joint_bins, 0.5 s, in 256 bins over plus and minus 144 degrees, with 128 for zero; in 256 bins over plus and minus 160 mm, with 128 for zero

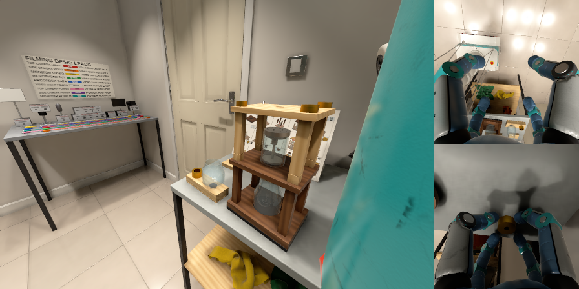R joints 17 91 -124 48 10 43 -148, -44 -825 16, -21 -3 -98, -55 -82 15, 34, tips 0 -24 123, 23 0 123, 0 24 123, -23 0 123. L joints 71 86 -33 129 -62 108 117, 307 320 383, 1 0 -100, 63 77 0, 77, tips 0 45 123, 45 0 123, 0 -46 123, -46 0 123. Torso joints 441. Base. Head -50 20. Camera 136 -71 335, 61 -72 -34, -77 -64 0

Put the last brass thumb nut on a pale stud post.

128 128 128 128 128 128 128 35 128 131 128 125 128 128 128 124 128 134 128 128 128 128 128 128 128 128 128 157 128 128 128 128 128 128 128 128 128 128 128 128 128 128 128 128 128 128
